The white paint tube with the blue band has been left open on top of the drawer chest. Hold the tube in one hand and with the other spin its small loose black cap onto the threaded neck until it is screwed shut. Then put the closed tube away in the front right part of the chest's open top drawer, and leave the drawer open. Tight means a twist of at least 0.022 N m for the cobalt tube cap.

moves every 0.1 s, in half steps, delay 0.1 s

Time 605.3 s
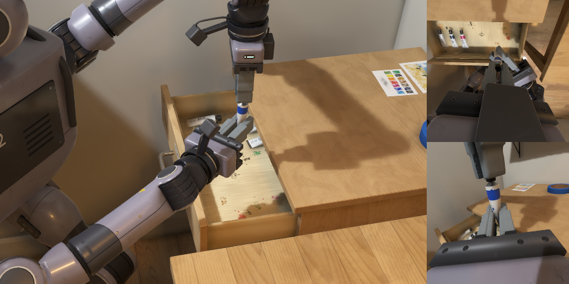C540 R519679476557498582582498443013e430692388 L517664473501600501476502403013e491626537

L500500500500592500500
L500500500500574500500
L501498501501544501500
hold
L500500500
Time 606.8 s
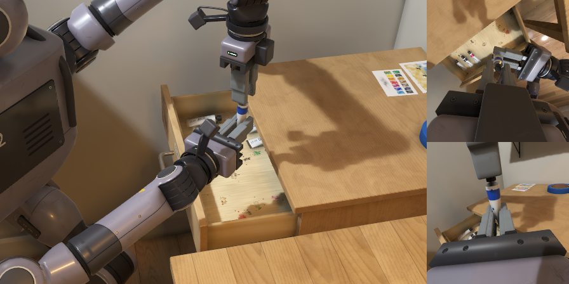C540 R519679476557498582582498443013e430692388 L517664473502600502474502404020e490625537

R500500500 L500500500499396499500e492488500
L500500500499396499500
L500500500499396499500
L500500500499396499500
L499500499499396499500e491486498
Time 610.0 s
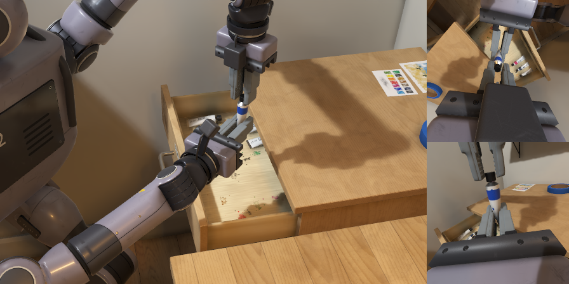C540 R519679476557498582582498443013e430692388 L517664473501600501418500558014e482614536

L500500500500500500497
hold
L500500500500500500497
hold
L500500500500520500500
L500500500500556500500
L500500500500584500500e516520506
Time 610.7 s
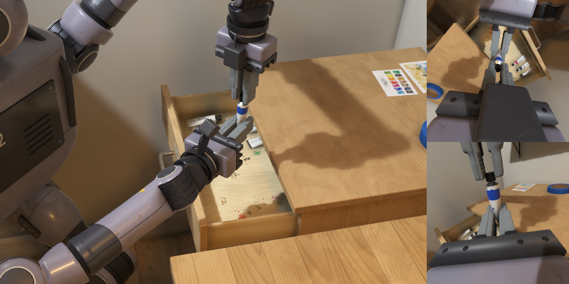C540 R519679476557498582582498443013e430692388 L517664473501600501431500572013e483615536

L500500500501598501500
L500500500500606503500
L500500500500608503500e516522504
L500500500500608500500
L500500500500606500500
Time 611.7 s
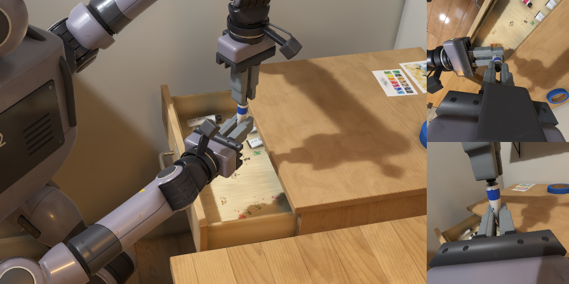C540 R519679476557498582582498443013e430692388 L517664473501600502592499538013e490625537

L500500500500606503500
L500498500500606500500
L500500500500608500500
L500500500501608501500e497498500
L500498500501608501500
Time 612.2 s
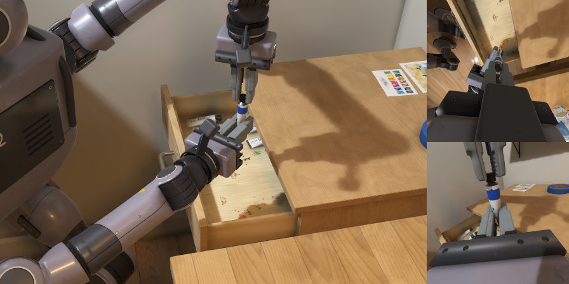C540 R519679476557498582582498443013e430692388 L517664473501600502583500444013e491627537

L500498500501608501500
L501498501501606501500e497494500
L500498500501606501500
L500498500501608501500
L500500500500608503500e499500501
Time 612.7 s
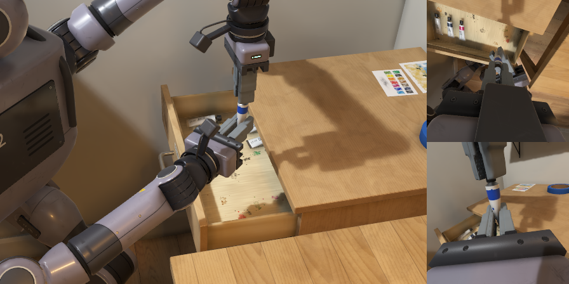C540 R519679476557498582582498443013e430692388 L517664473502600502499502400013e491627537

L500498500500608503500
L500498500500596500500
L500500500500574500500
L500500500501548501500
hold
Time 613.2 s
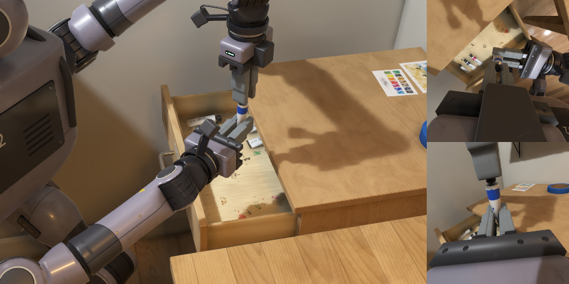C540 R519679476557498582582498443013e430692388 L517664473501600501430501428013e491627538

hold
hold
L500500500501500499524
hold
hold
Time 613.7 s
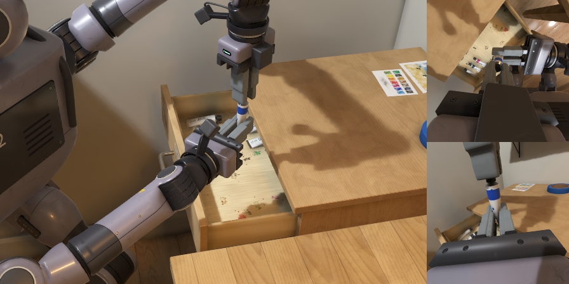C540 R519679475557498582582498443013e430692388 L517664473501600502429502430014e492627537

hold
hold
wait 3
R500500500509500511500 L501500499500498500500
R500500500521498530500 L506502497500494500500
R500500500533498550500 L510506493500492500500
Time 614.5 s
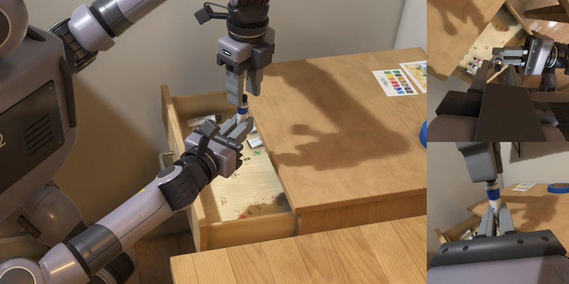C540 R519679476557498582582506443013e430692388 L517664473502600502430502429037e492627537

R500500500544498565500 L515510489500490500500
R500500500548498572500 L518512489500488500500
R500502500551498574500 L519514488499486499500
R500500500551498574500 L516512488499486499500
R500500500551498574500 L515510489500486500500
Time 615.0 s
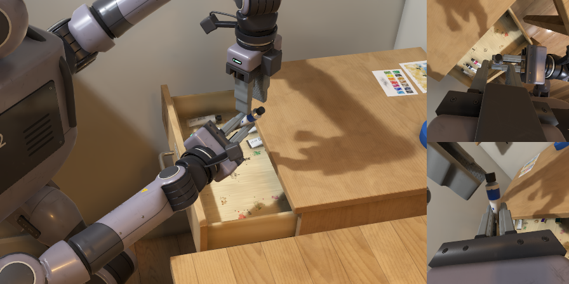C540 R519680476557498582558572462013e431687386 L522667470502600501438502422037e493627534

R500500500545498569500 L512508490500488500500
R501500499539498561500 L510506493500490500500
R500500500527500541500 L507504495500494500500
hold
R500500500503500503500
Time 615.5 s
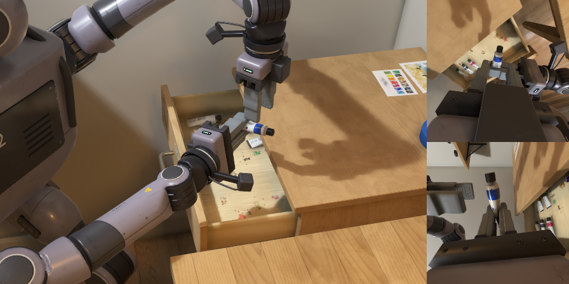C540 R519680476557499582513599493013e432684384 L524669468501600502445502417037e493627531

hold
hold
L499516501500498500494
L499534501
L500544503501500501500
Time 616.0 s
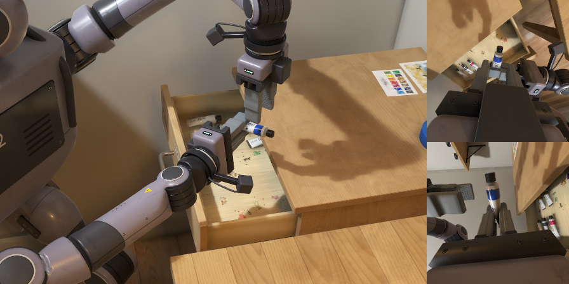C540 R519679476557498582513599493013e432684385 L524672468502600502446502416037e494628532

L499542501
L499534501500500503500
L499522501e507514504
L500510500
L500504500
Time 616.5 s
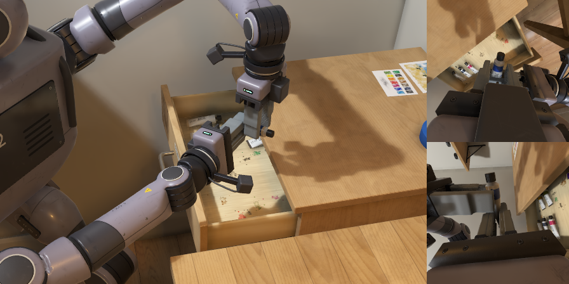C540 R519679476557498582513599493013e432684385 L524680469500600502445502416031e495631533

hold
L500500500500500500494
L500500500
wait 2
L500500500500500500494
hold
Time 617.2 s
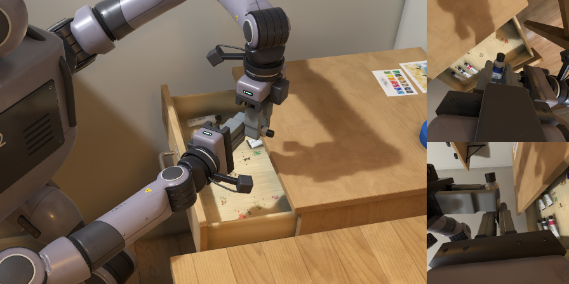C540 R519679476557498582513599493013e432684385 L524680469500600502445502416023e495631533

L500500500500500500494
hold
hold
hold
R500500500500500500519
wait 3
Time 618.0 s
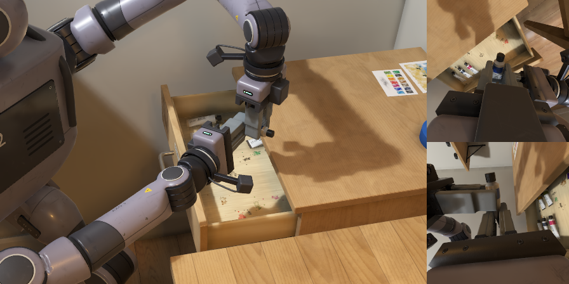C540 R519679476557498582513599493032e432684385 L524680469500600502445502416023e495631533

hold
hold
R488500484 L502500504
R470500456 L508502512
R453500430 L505510515500494500500
R443500418 L495526514500482500500
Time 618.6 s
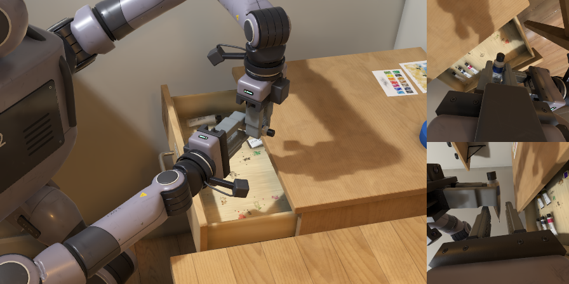C540 R515679469557498582513599493032e427684374 L525680470500600502446502416023e495632535

R441500416 L482542511500472500500e492500520
R446500423 L473552505500466500500e494498516
R453498435 L469560501499462499500
R464500451 L472564501499460499500
R479500470 L479566502499460499500
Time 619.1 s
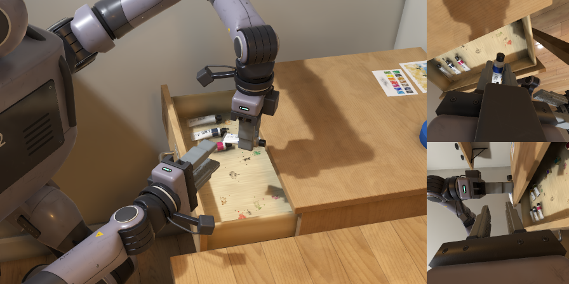C540 R501679449557498582513599493032e414684356 L519693472500600502472502404023e494633539

R491500486 L487568499500460500500
L493570499499462501500e505504491
L497570500499462499500e505502488
L499568501499464499500
L500568500499468499500
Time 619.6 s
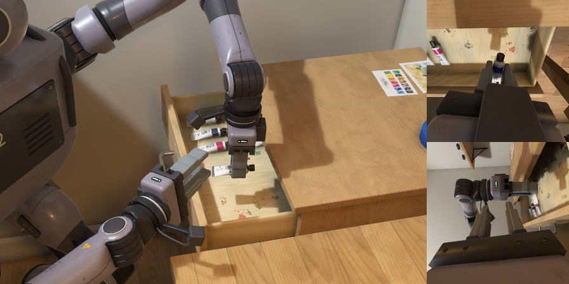C540 R499679447557498582513599493032e412685355 L517714472501600501511501401023e496636536

L500568500499476499500
L499564499
L499554499e509510481
L500534500e504498484
L500520500500500500500e502496489
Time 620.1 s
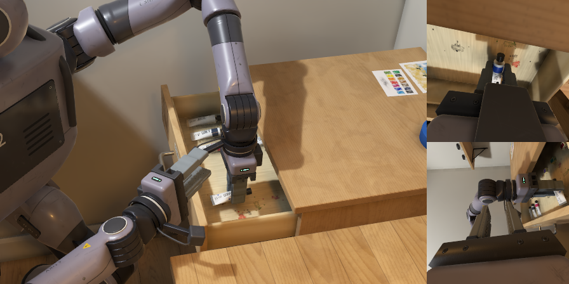C540 R499679447557498582513599493032e412685355 L517729472501600501522501402023e499639532

L500512500
L500510500
hold
hold
L500504500500500500515
hold
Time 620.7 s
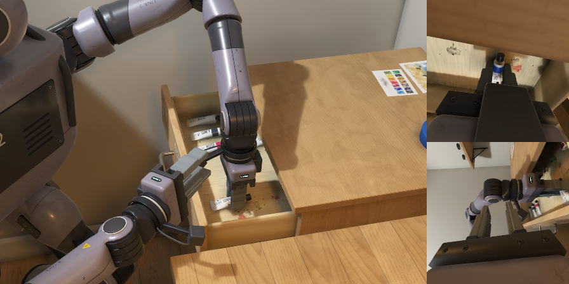C540 R499679447557498582513599493032e412685355 L517731472501600501522501402023e499639531

hold
hold
L500498500
L500482500
L500460500
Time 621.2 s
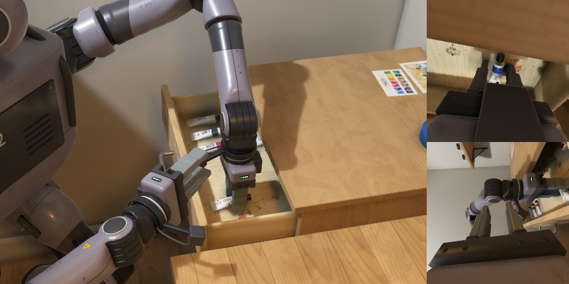C540 R499679447557498582513599493032e412685355 L517730472501600501522501402038e499638531

L501436501
L501420501
L500412500
L500412500
L500412500
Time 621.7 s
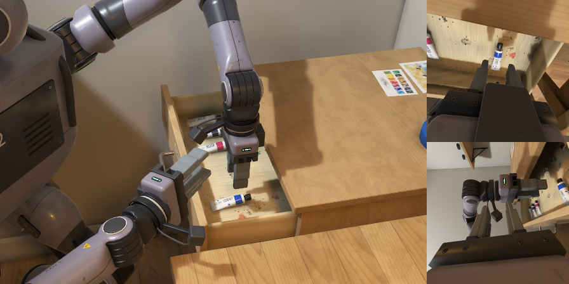C540 R499679447557498582513599493032e412685355 L517707472501600500522500402038e494631536

L500414500
L500424500
L500440500
L501466499
hold
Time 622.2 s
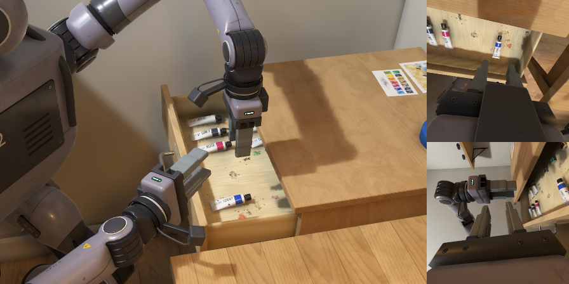C540 R499679447557498582513599493032e412685355 L517691472501600500522500402038e490625538

L501500501
Le503506503
hold
hold
hold
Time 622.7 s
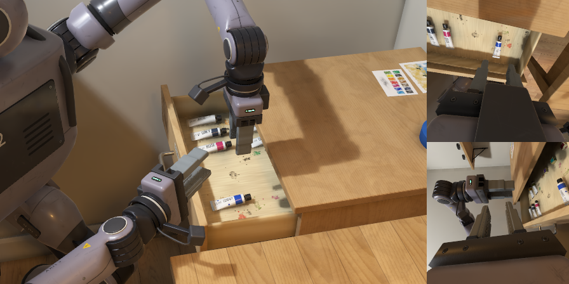C540 R499679447557498582513599493032e412685355 L517691472501600501522500402038e490626538

hold
hold
hold
hold
hold
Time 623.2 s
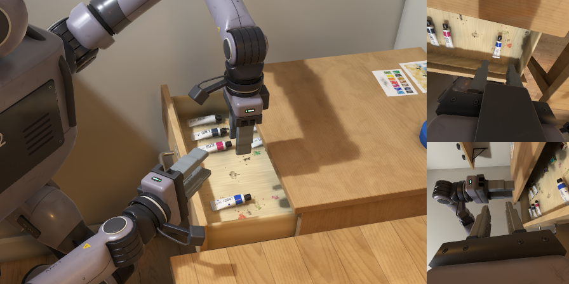C540 R499679447557498582513599493032e412685355 L517691472501600501522500402038e490626538

hold
hold
hold
hold
hold
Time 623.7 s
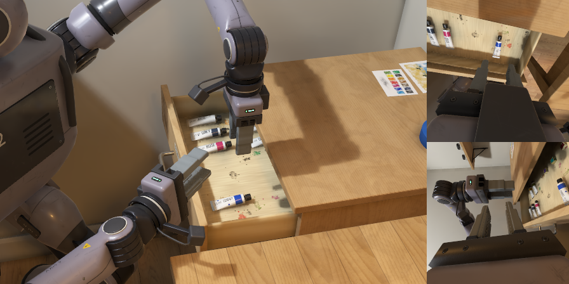C540 R499679447557498582513599493032e412685355 L517691472501600501522500402038e490626538

done
